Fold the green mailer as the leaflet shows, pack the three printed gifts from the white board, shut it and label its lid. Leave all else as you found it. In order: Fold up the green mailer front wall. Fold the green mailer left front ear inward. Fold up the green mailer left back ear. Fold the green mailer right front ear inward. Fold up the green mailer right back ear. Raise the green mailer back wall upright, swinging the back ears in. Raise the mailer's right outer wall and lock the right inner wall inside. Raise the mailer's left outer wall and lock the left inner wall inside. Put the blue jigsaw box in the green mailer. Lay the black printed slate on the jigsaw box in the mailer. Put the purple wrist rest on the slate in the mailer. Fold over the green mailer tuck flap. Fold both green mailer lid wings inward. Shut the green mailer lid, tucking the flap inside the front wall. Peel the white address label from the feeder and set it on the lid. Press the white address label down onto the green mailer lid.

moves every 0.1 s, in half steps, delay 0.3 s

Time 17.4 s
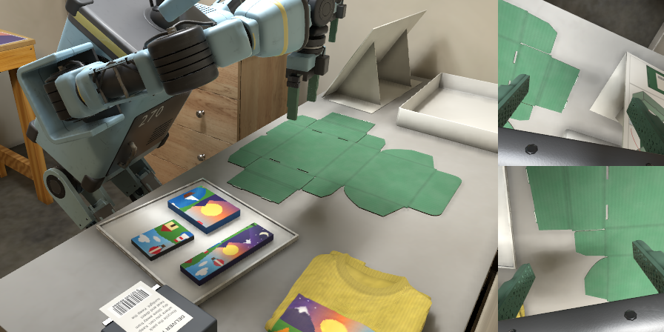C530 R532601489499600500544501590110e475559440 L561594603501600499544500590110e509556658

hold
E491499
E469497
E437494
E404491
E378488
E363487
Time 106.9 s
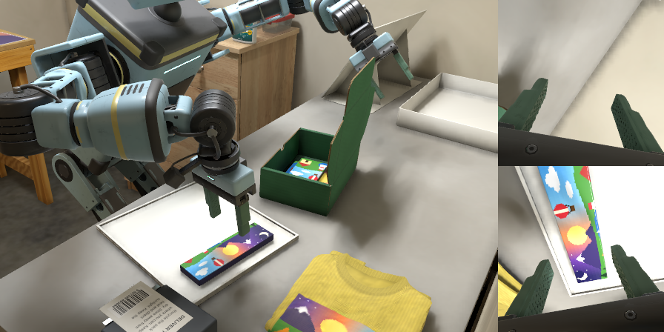C530 R495630421511599510429501571066e412580422 L597600531556568453571431486072e542563631

R500534500
R500510500
hold
R501500502500500500497
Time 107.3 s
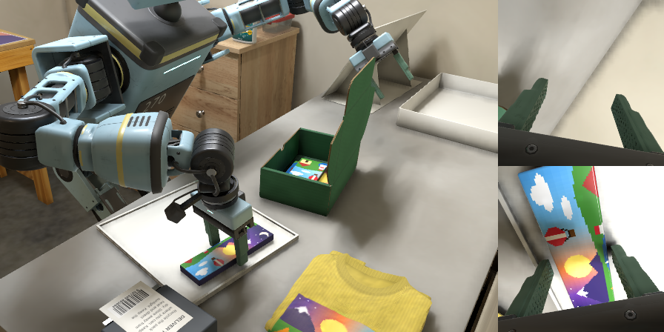C530 R494646420510599510429500571066e412586422 L597600531556568453571431486072e542563631

hold
R500500500500500500497
hold
R500500500500500500497
hold
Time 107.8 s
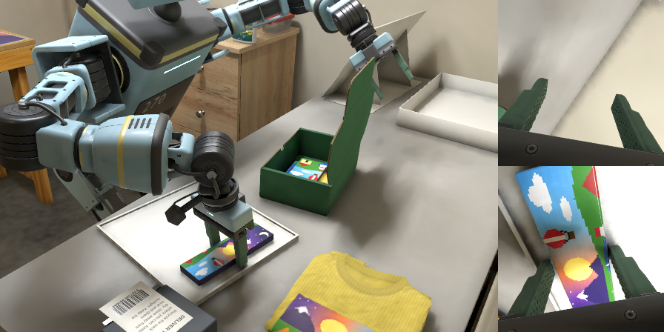C530 R494647420510599510429500571063e412586422 L597600531556568453571431486072e542563631

R500500500500500500497
hold
R500500500500500500497
hold
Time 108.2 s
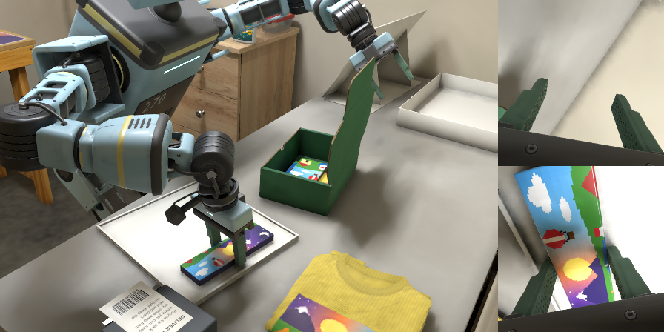C530 R494647420510599510429500571057e412586422 L597600531556568453571431486072e542563631

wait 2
R500488500
R500468500
R500436503e502474503
R504410509500498500500
R518412534500490500500
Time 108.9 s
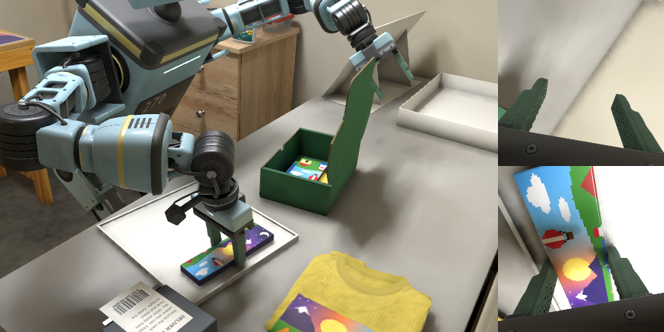C530 R494646420510599510429500571055e412586422 L597600531556568453571431486072e542563631

R531434559500484500500
R544458577500480500500
R550476588500478500500e558476512
R550486592501478502500e563476515
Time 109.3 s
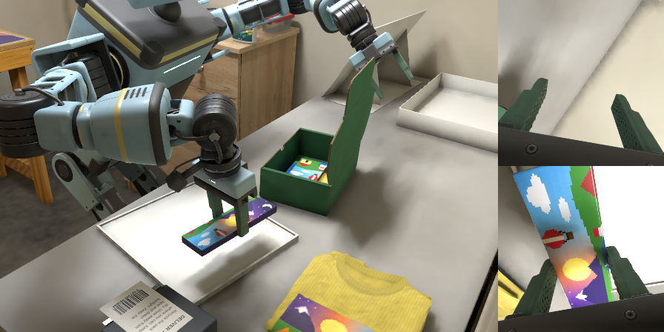C530 R496629424510599510427500568055e414581422 L597600531556568453571431486072e542563631

R550488592500480500500e569480519
R553494592500482500500e568486522
R552496591500486500500e571490525
R554498590500490500500e573488531
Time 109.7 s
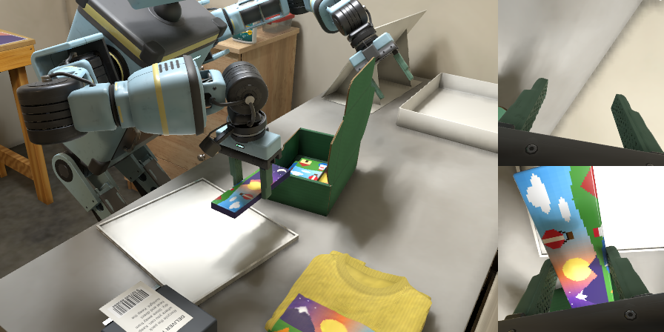C530 R505623439508599511418500557055e426575425 L597600531556568453571432486072e542563631

R555500591502492499500e573490535
R554502590e571490539
R554504590500498500500e570490545
R554508590e572494551
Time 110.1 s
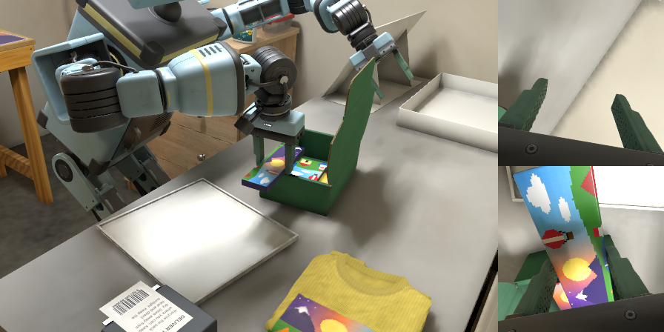C530 R517621460506599512412500547055e442572431 L597600531556568453571431486072e542563631

R553508585e565498551
R547504564502500499500e553500545
R537504540
R520502517
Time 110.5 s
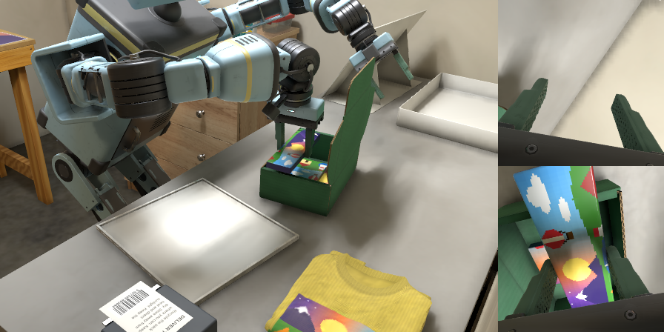C530 R530623482506599512410500544055e458571441 L597600531556568453571431486072e542563631

R506500505
hold
hold
R503526498
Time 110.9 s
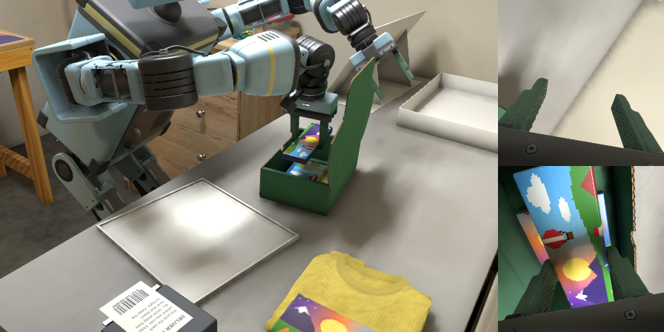C530 R538624492506599512410500544055e467571449 L597600531556568453571431486072e542563631

R505554496
R503564498
R502556499e503520498
R500542500
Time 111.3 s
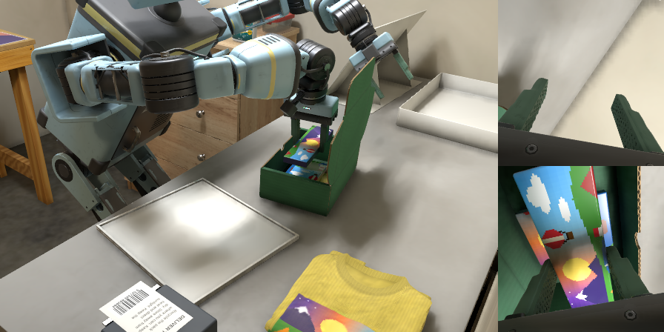C530 R539628492506599513410500544055e467572448 L597600531556568453571431486072e542563631

R498528501500500500511
R500516500
hold
hold
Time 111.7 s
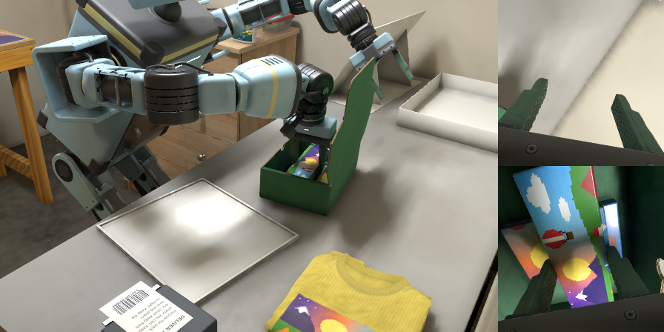C530 R539639492506599513410500544055e468578448 L597600531556568453571431486072e542563631

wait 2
R500468500
R500436500
R500420500
R499424498498498497460e491460504
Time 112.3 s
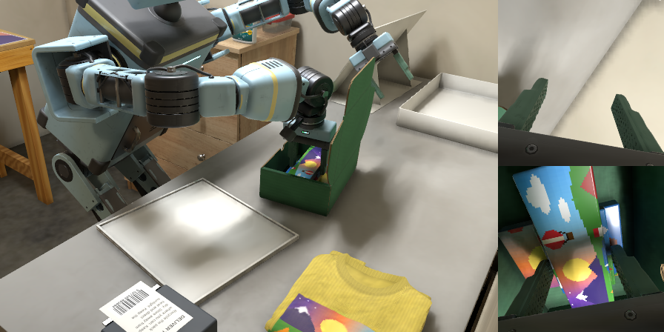C530 R539640492506599513410500544066e468579448 L597600531556568453571431486072e542563631

R501432494486498478460e474452492
R501440487474496457460e456450478
R501442484470496445460e449452475
R502440486470496445470
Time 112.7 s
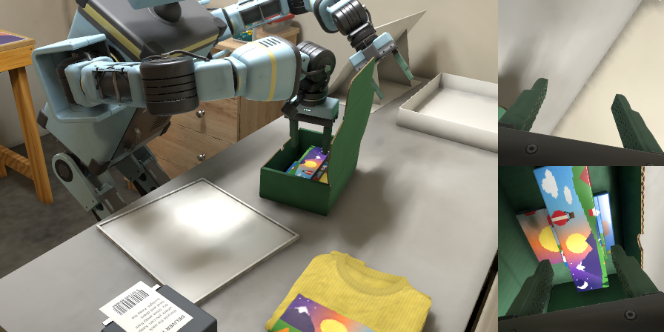C530 R539625492507599512410501544059e467572449 L597600531556568453571431486072e542563631

R505436486470494445500
R508432484471494447500
R511424482474494445500
R516416478476494443500e461484484
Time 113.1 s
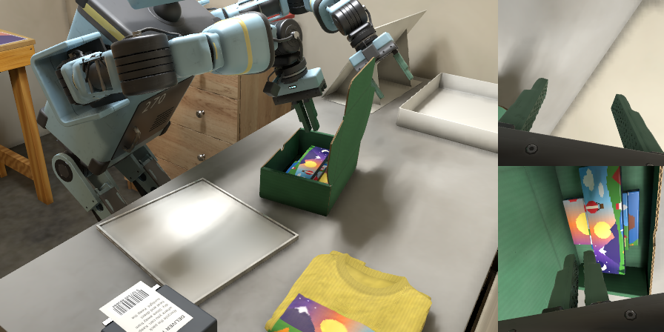C530 R539611489543590492417542536002e457561444 L597600531556568453571431486072e542563631

R524410475477494442500e465492483
R530402473479492441500e471506481
R537398470482490441500e475514479
R545400467486490443500e484522482
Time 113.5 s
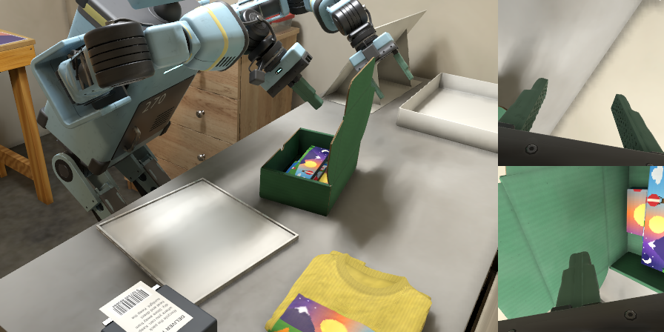C530 R542595485576562479442579520000e447557440 L597600531556568453571431486072e542563631

R562428459489492458500e506528491
R574462458492496476500e522526499
R551484472497498490500e520516503
Re504506499
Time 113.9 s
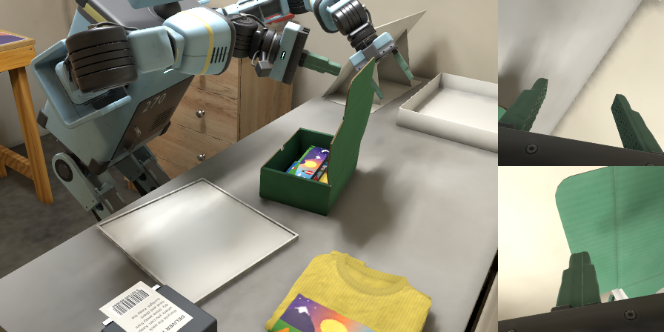C530 R550573478596520479480598505000e442559436 L597600531556568453571431486072e542563631

hold
hold
R503522500
R501538502
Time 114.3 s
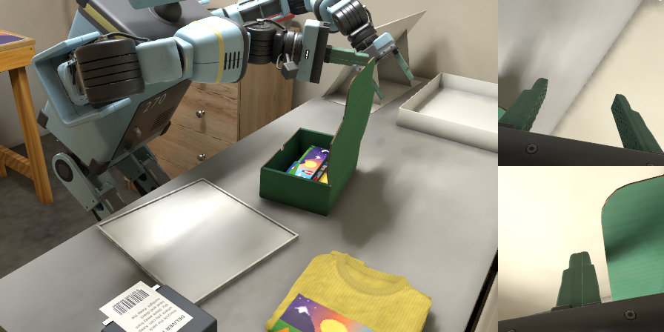C530 R561568473598509481491600502000e445563436 L597600531556568453571432486072e542563631

R492530506
R479514508
R471518514
R466526515e488502494
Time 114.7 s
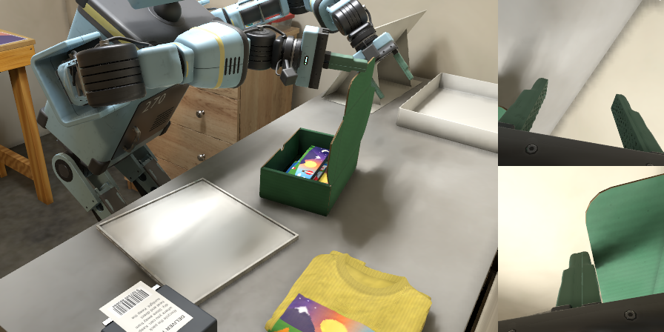C530 R560572473598509481491600502000e446565435 L597600531556568453571431486072e542563631

R465536516e490508493
R466548515e490514490
R474562512e497518492
R480578507e502528493
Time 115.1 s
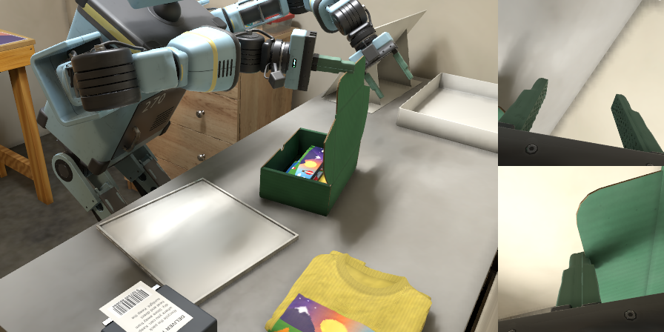C530 R554573476598507481493600502000e444566434 L597600531556568453571431486072e542563631

R481582504e501532492
R477568502e498532491
R488560497e504532495
R507556490e509528498
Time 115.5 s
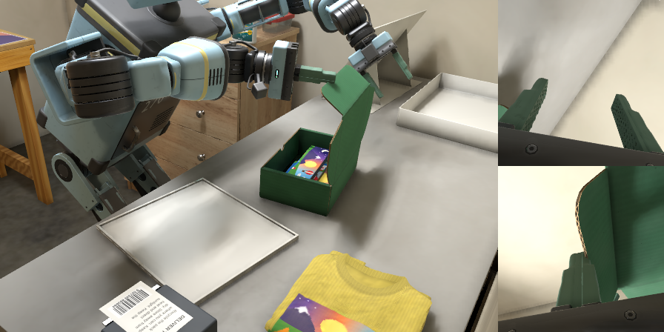C530 R547582480598508481493600502000e442570432 L597600532556568453571431486072e542563631

R525550484e513526501
R531540482e515522504
R529530481e514516505
R525522484e511510504
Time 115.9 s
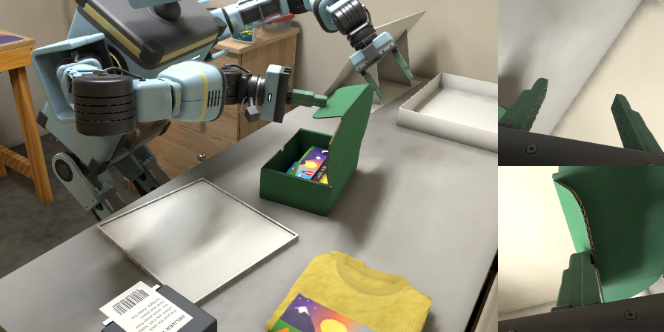C530 R545594480598508482492600502000e443576431 L597600532556568453571431486072e542563631

R516514488e508506504
Re504502502
hold
hold
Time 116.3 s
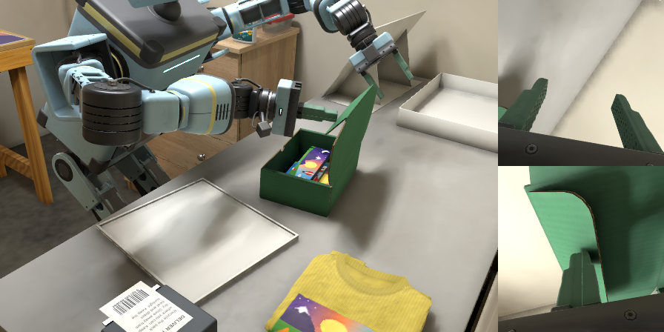C530 R550600477598508482492600502000e445580431 L597600531556568453571431486072e542562631

hold
R462492506502504506500 L499500496
R420480509503506515540e459464488 L497500490
R411478484506508525540e437454485 L494498489
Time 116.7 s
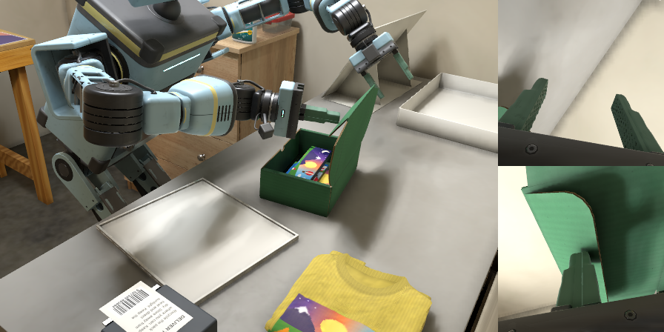C530 R551600476598509482492600502000e446580431 L597600531556568453571431486072e542562631

R423488453508510534540e420458482 L494498489
R439494428508510538540e410464482 L497498490
R452500411512510541540e409476485 L497502490
R470502403519510536527 L497502490
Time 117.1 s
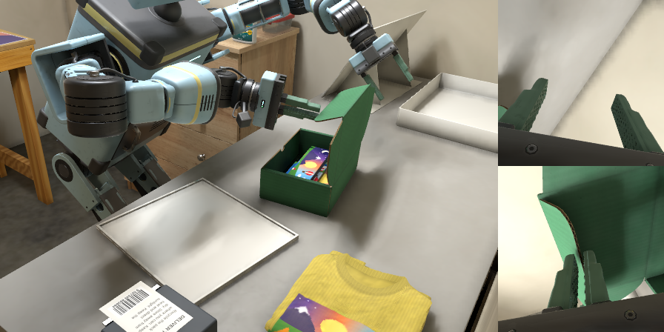C530 R538598476596519478481598505016e437574429 L596600530556568453571432486072e542563629

R489508401523510531500e453514490 L496500488
R513514403528510524500e482520493 L497500490
R531520407530510517500e503512498 L497502490
R546520414529510513500 L497502490
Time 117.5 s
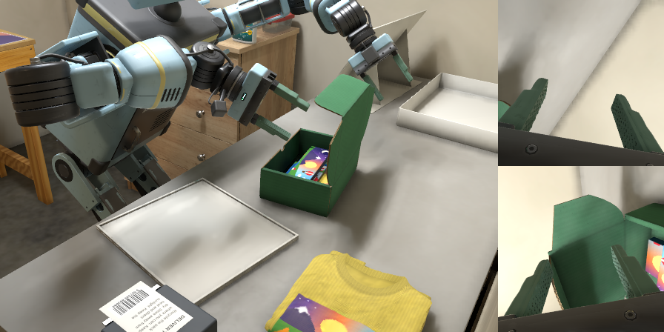C530 R527597458584547475456588517072e419569425 L595600528556568453571431486072e542562627

R556518424528510511500 L497500490
R574512448520506507500 L497500490500502500500
R583506474510504503500 L496500491
R557504493503502500500
